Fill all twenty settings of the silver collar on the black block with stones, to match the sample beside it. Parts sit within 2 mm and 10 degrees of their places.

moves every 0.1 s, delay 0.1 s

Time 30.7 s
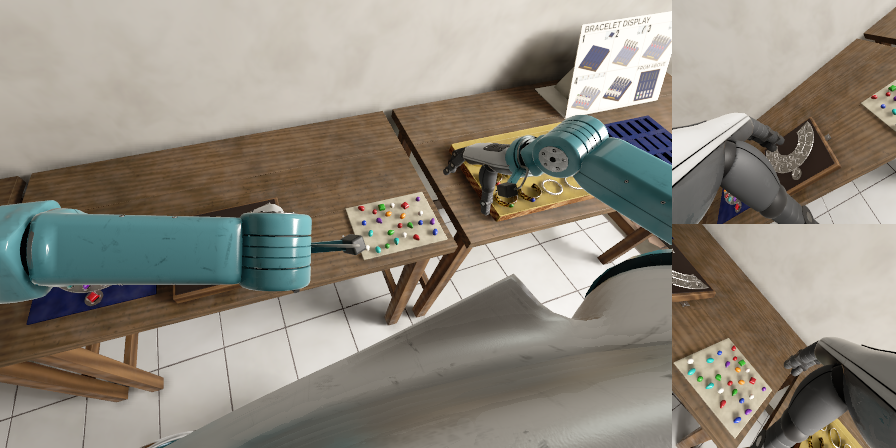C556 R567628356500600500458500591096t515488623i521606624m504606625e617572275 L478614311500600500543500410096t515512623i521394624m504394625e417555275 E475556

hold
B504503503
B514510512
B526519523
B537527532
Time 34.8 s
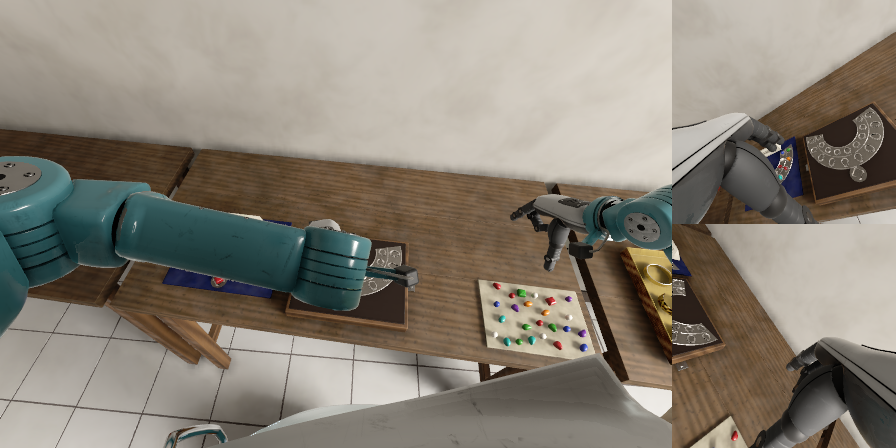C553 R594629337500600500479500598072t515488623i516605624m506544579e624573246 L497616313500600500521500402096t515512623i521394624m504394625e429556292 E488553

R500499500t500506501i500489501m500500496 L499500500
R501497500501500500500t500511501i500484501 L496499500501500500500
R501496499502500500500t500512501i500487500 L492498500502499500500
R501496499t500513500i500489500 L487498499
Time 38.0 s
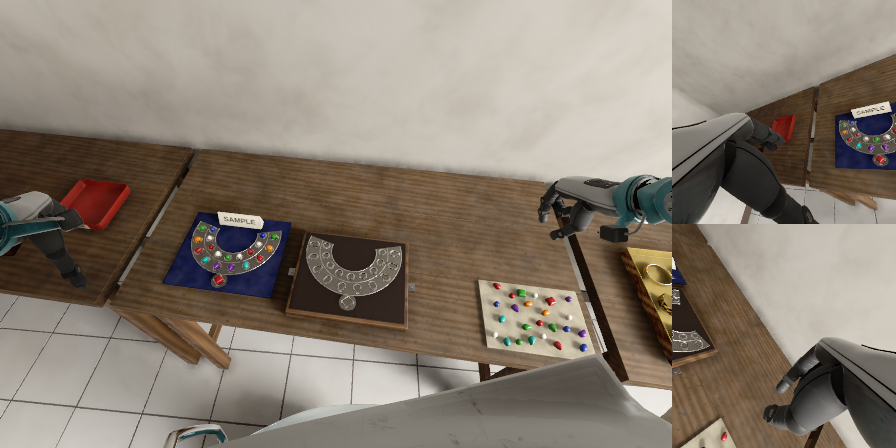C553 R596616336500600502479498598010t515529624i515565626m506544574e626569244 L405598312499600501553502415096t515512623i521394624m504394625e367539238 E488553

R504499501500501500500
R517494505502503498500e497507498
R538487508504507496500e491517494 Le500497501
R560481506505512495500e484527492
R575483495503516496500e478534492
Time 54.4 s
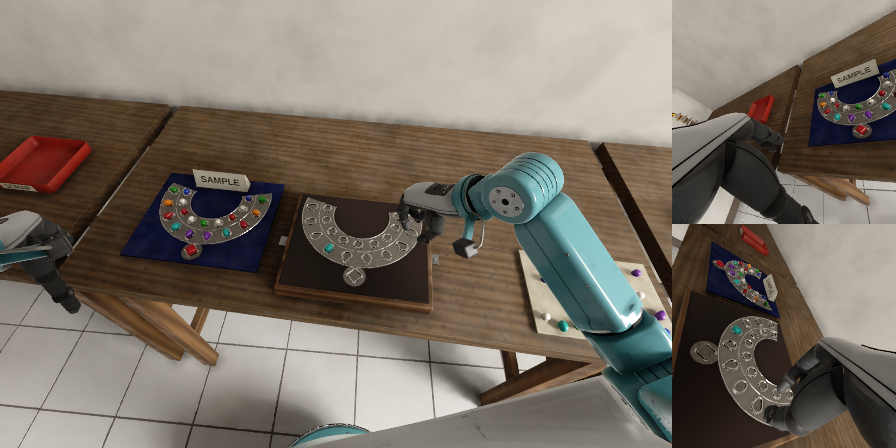C553 R541618334499600502438498578011t515529624i515565625m506544574e596600262 L407598303499600501553502415096t515512623i521394624m504394625e368555229 E488553

R556496495500507499500
R556498495500506499500
R556499496500506500500
R556500496499506500500e517489475
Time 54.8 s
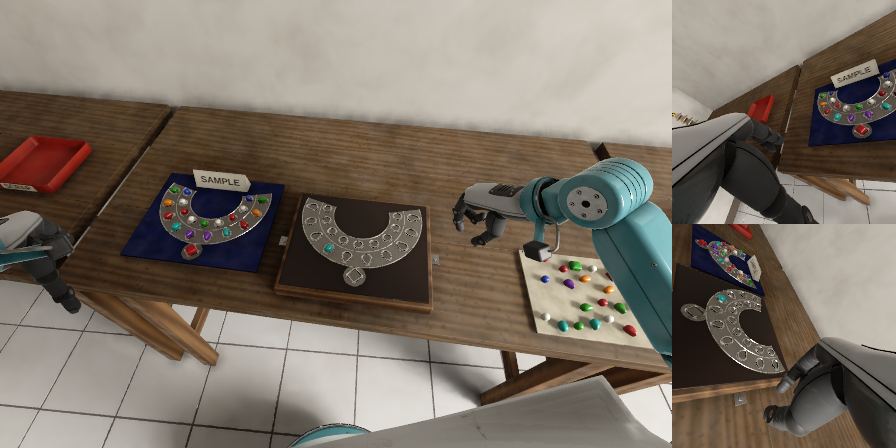C553 R565617332499600502445498584011t515529624i515565625m506544574e607594251 L407598303499600501553502415096t515512623i521394624m504394625e368555229 E488553

R556501495499507499500
R555502495500507499500
R556504495500506499500
R556506495500506500500
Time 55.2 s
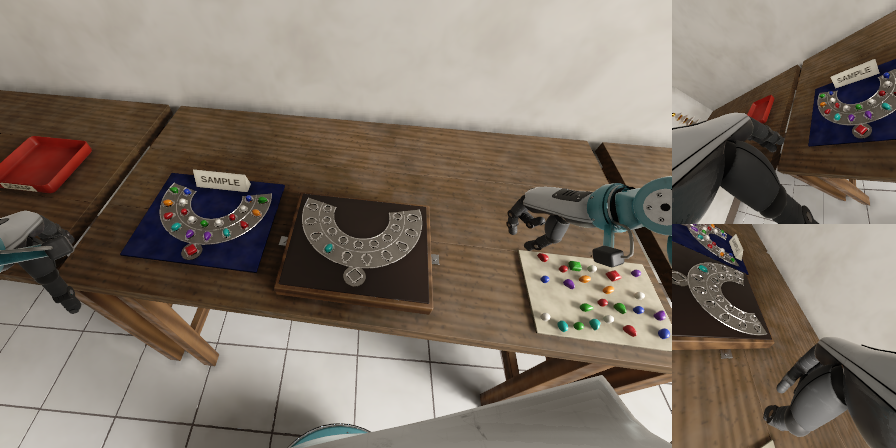C553 R588618330499600502453498588011t515529624i515565625m506544574e612590241 L407598303499600501553502415096t515512623i521394624m504394625e368555230 E488553

R556506496500506500500
R555507495500507499500
R556509495500507499500
R555510495499506499500
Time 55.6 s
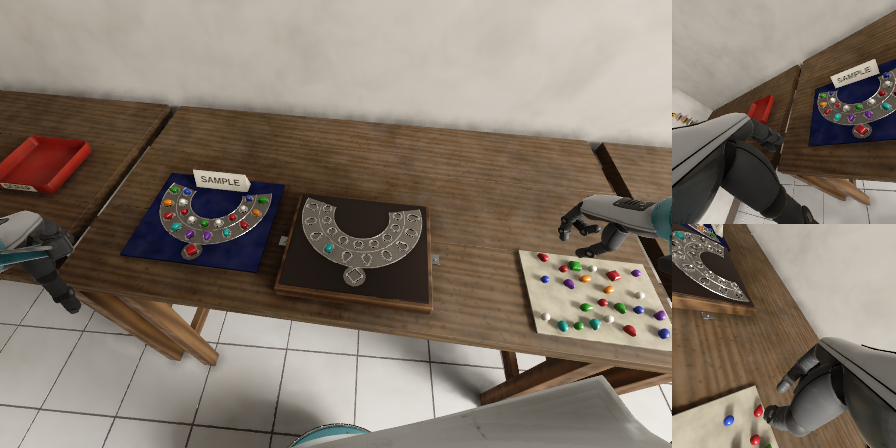C553 R612621328499600502462498592011t515529624i515565625m506544574e614587237 L407598303499600501553502415096t515512623i521394624m504394625e368555230 E488553

R555511496499506500500
R553515496500506500500
R550519496500506499500
R536521497500505499500
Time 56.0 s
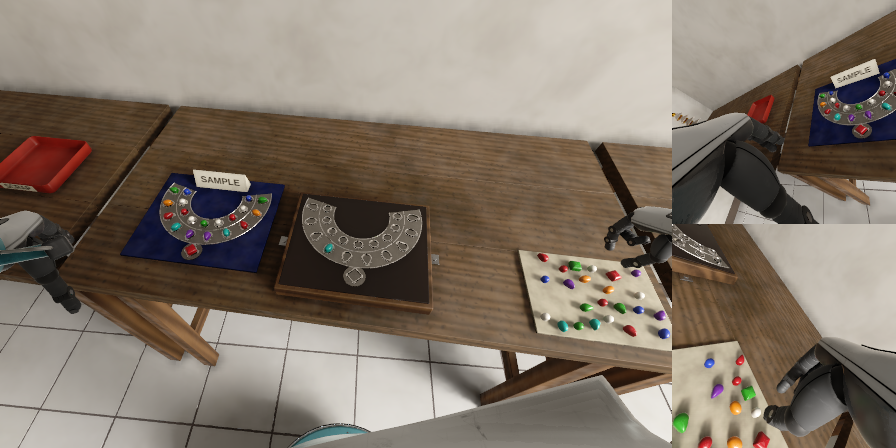C553 R634627326499600501470498595011t515529624i515565625m506544574e616585238 L407598303499600501553502415096t515512623i521394624m504394625e368555230 E488553

R520520498500504499500
R508513499
hold
hold
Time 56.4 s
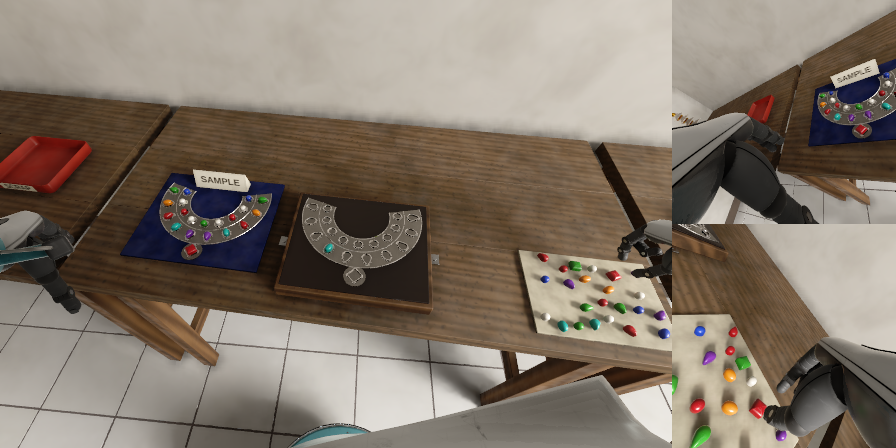C553 R639633325500600502473498596011t515529624i515565625m506544574e616586240 L407598303499600501553502415096t515512623i521394624m504394625e368555230 E488553

hold
R500508501t500498500i500502500
R500516501
R500520501
R500517501500501500500
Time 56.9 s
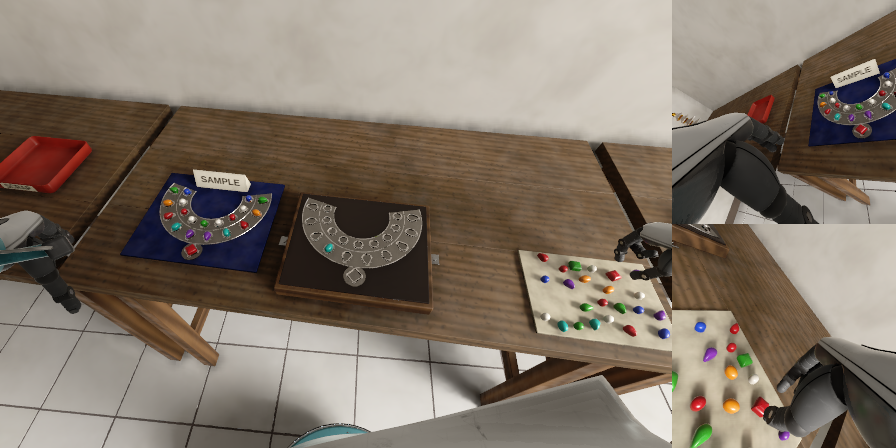C553 R639637326500600501473499596013t515527624i515566625m506544574e615587241 L407598303499600501553502415096t515512623i521394624m504394625e368555230 E488553

R500513501
R500510500
R500507500
R500504500
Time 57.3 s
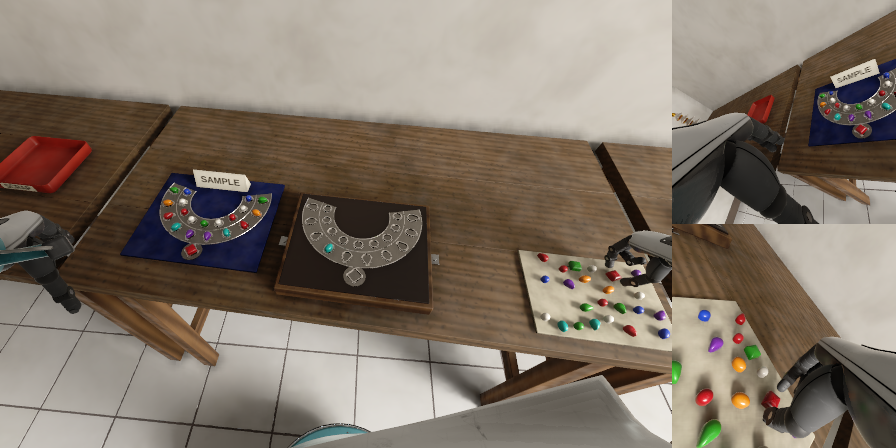C553 R639642326500600501474499597013t515527624i515566625m506544574e614588242 L407598303499600501553502415096t515512623i521394624m504394625e368555230 E488553

R500502500
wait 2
Rt500504500i500496500
hold
R499501500t500504500
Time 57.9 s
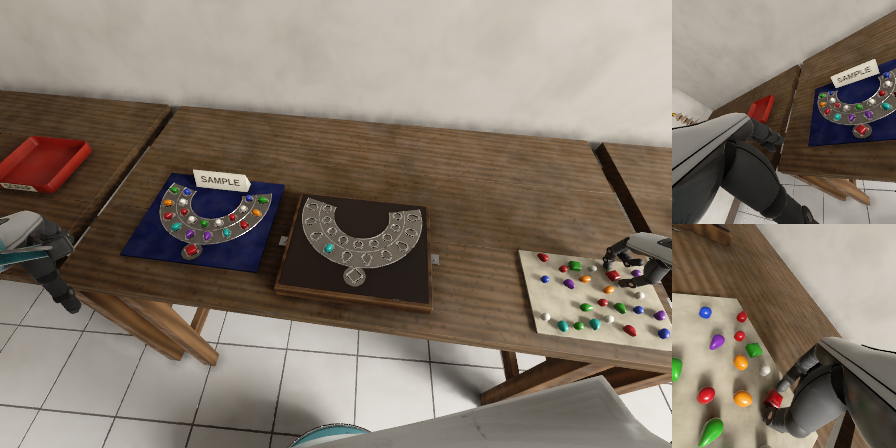C553 R639643326500600501474499597012t515528624i515565625m506544574e614589242 L407598303499600501553502415096t515512623i521394624m504394625e368555230 E488553

Rt500504500i500496500
Rt500504500i500496500
R500501500
Rt500501500i500499500
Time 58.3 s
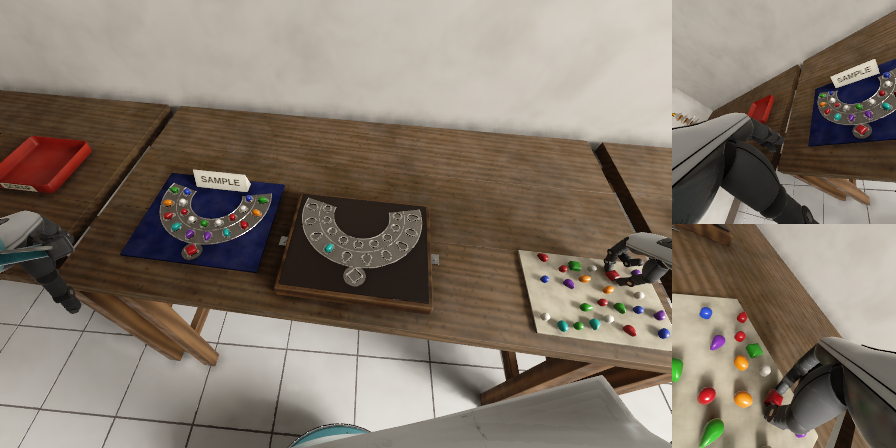C553 R639643326500600501474499597007t515530625i515561626m506544574e614589242 L407598303499600501553502415096t515512623i521394624m504394625e368555230 E488553

Rm500500499
Rm500500498
hold
Rt501501499
R500502500
R500503500
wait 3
R500501499
R500500499
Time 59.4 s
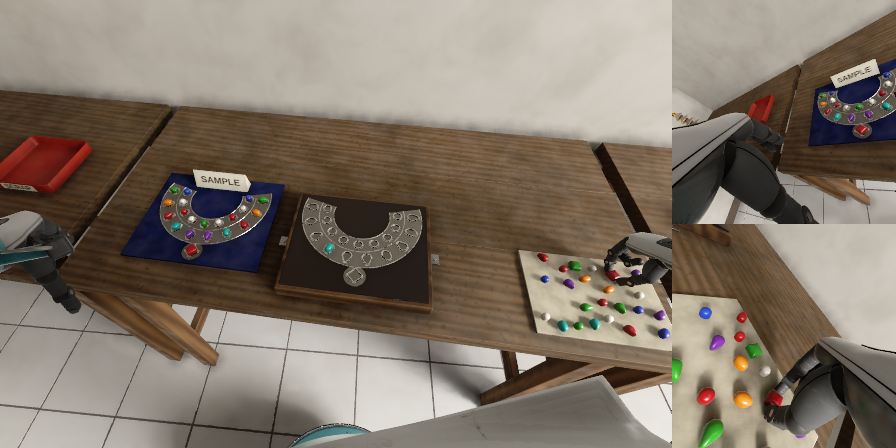C553 R639643326500600502474498597008t515530624i515561626m506544572e613589242 L407598303499600501553502415096t515512623i521394624m504394625e368555230 E488553

R500498500t500502500m500500499
R500495500i500499499
R500490500500499500500
R499486500
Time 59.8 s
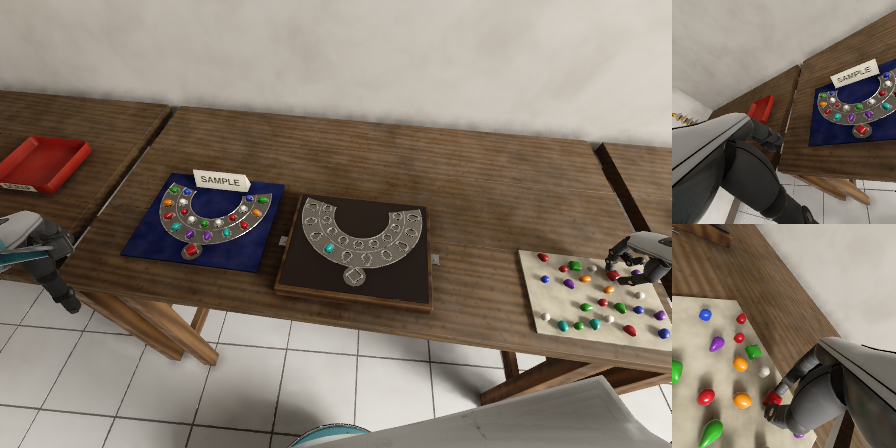C553 R639641326500600501473499596006t515531624i516560625m507544572e614588241 L407598303499600501553502415096t515512623i521394624m504394625e368555230 E488553

R497486500500498500500t500501500
R492490500500497500500
R489494500500497500500t500503501i500498501m500499503
R492498500t500504501
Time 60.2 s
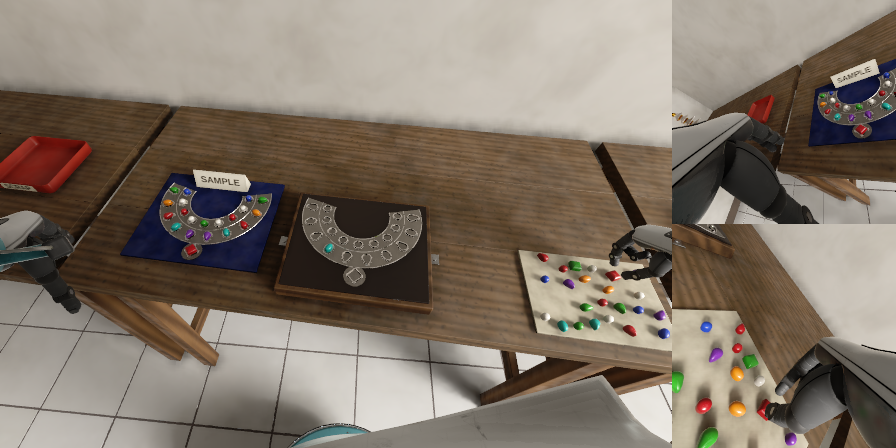C553 R636636326500600501470499595005t515532624i516560625m507544572e615587240 L407598303499600501553502415096t515512623i521394624m504394625e368555230 E488553

Rt500504500i500497500
R500500500t500506500i501495500
R500500500t500506500i501495500
Rt500505500
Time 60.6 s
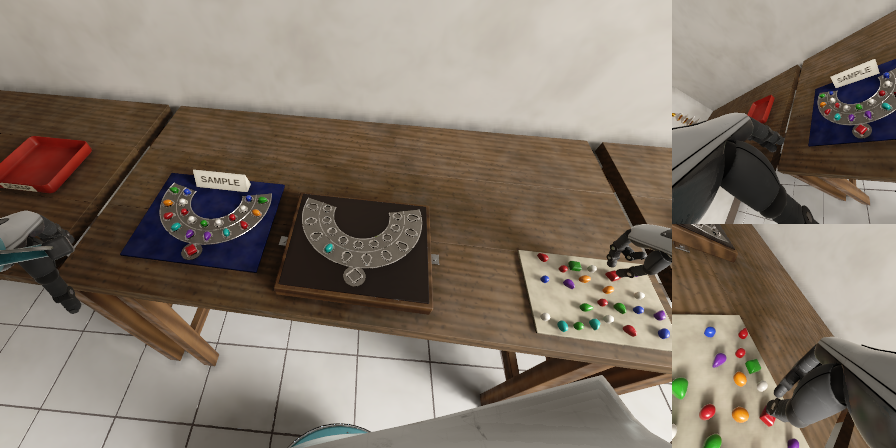C553 R636636326500600501470499595000t515538625i516556626m507543575e615587239 L407598303499600501553502415096t515512623i521394624m504394625e368555230 E488553

Rt500502500i500497500
R500497500t500492500i499508500
R500493500t500487500i499514500
R505491500500502500500i499513500
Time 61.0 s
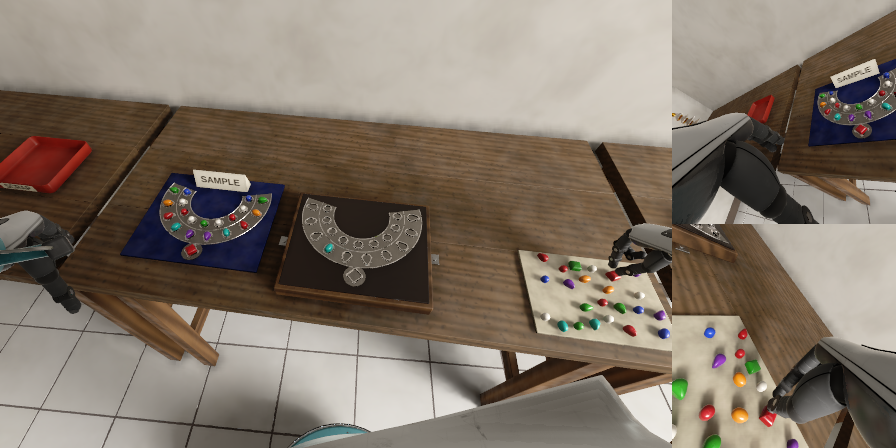C553 R636635326500600501470499595002t515534625i516559626m507543575e615587239 L407598303499600501553502415096t515512623i521394624m504394625e368555230 E488553

R511492499500504500500i499508500
R511495499500504500500
R506498500
hold
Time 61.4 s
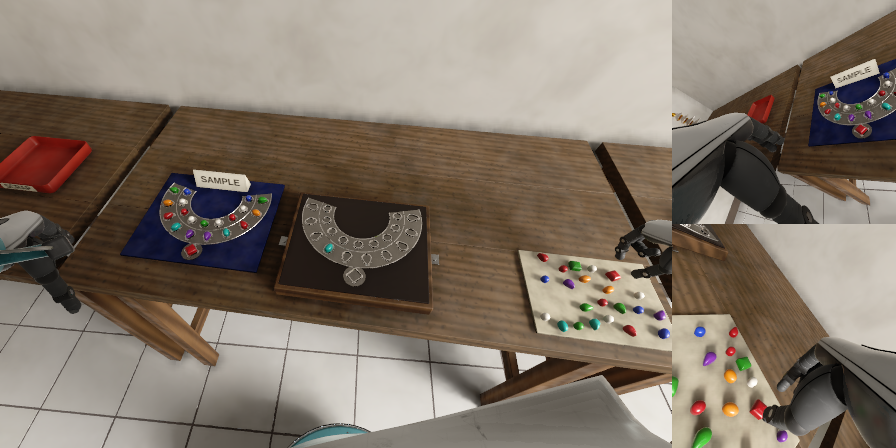C553 R639633325500600501474499597013t515527625i515567626m507543575e616586239 L407598303499600501553502415096t515512623i521394624m504394625e368555230 E488553

hold
hold
R500508500
R500517500
R499520500
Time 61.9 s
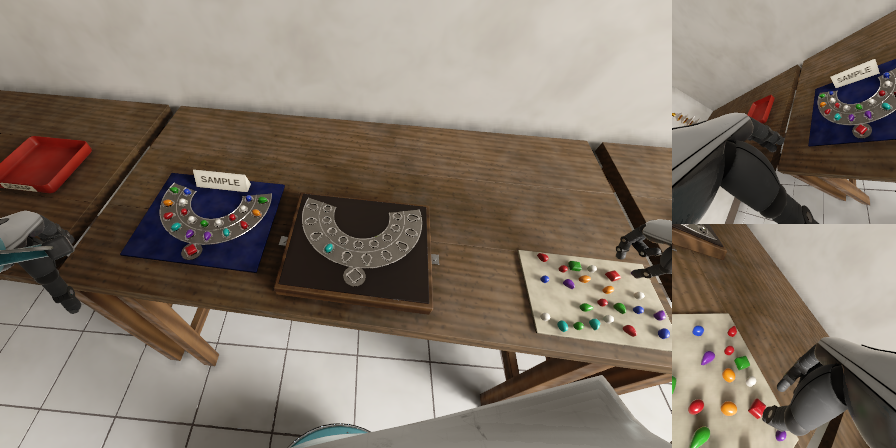C553 R639635326500600501474499597013t515527625i515567626m507543575e615587240 L407598303499600501553502415096t515512623i521394624m504394625e368555230 E488553

R500517501
R500513501
R500510500
R500507500
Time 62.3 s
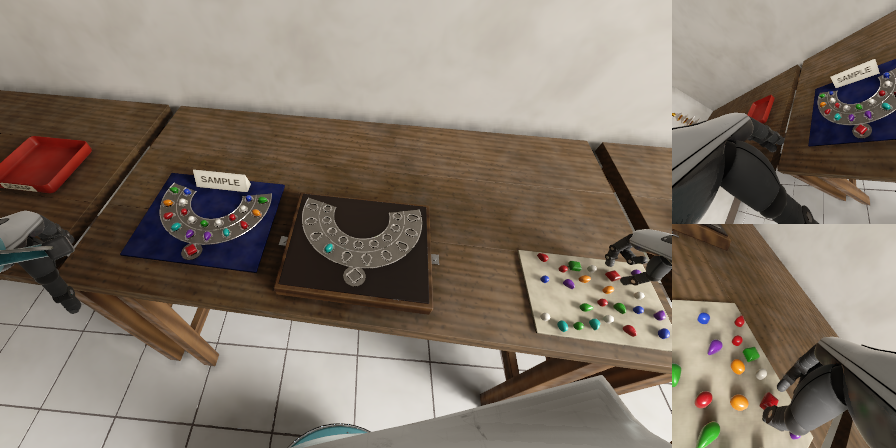C553 R639641326500600501474499597013t515527625i515567626m507543575e614588241 L407598303499600501553502415096t515512623i521394624m504394625e368555230 E488553

R500504500
R500502500
hold
Rt500499500
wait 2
Rt500506500i501494500
hold
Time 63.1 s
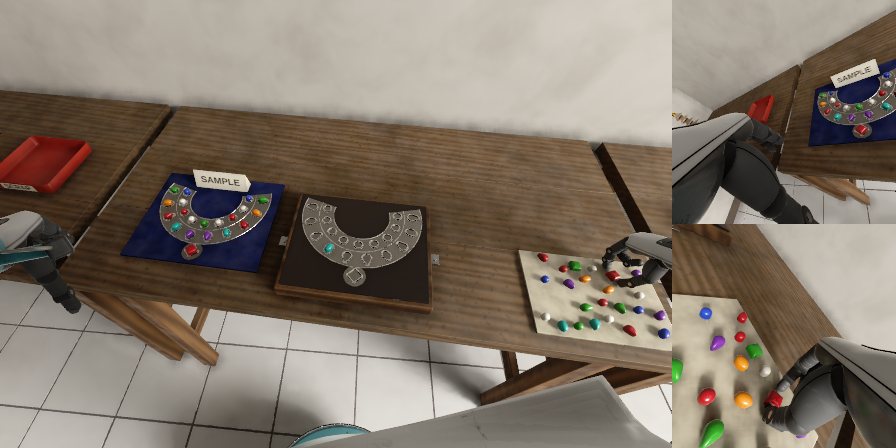C553 R639643326500600501474499597013t515527625i515567626m507543575e613589242 L407598303499600501553502415096t515512623i521394624m504394625e368555230 E488553

Ri501494500
Rt500507500i500493500
Rt500503499i500497499m500500499
Rt500503499m500500498
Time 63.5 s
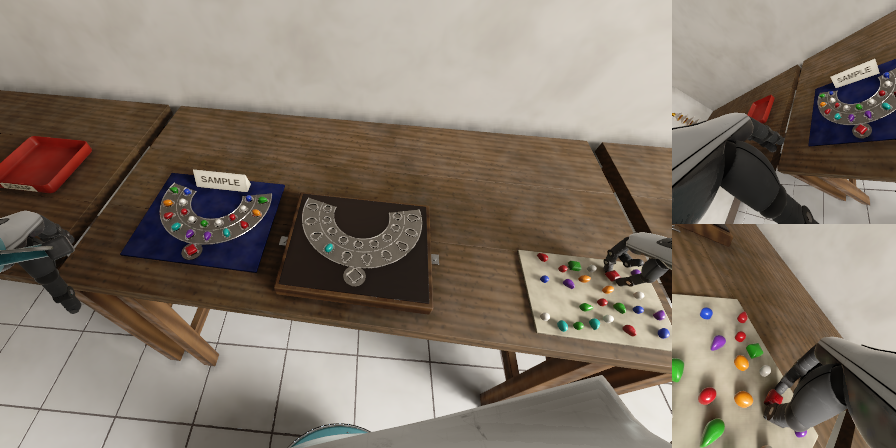C553 R639643326500600501474499597007t515530626i516561626m507543575e614589242 L407598303499600501553502415096t515512623i521394624m504394625e368555230 E488553

hold
Rm500500498
hold
R500502500
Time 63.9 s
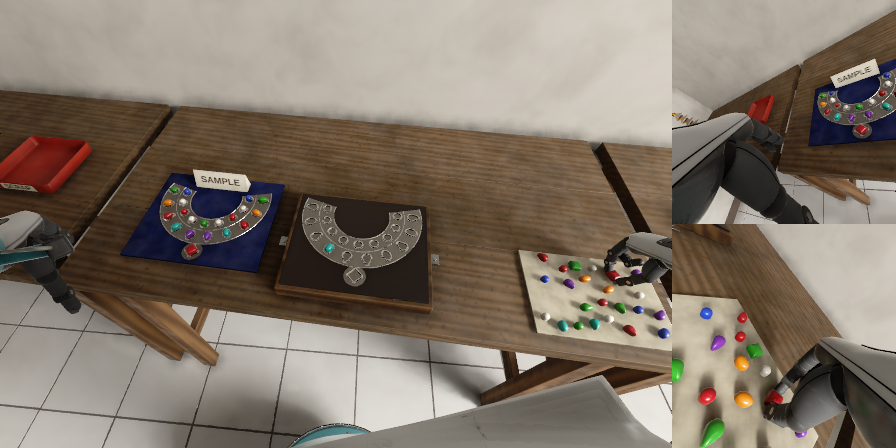C553 R639643326500600501474499597007t515531625i516561626m507543572e614589242 L407598303499600501553502415096t515512623i521394624m504394625e368555230 E488553

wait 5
R500500500
R500498500
R500495500
R500490500501499501500
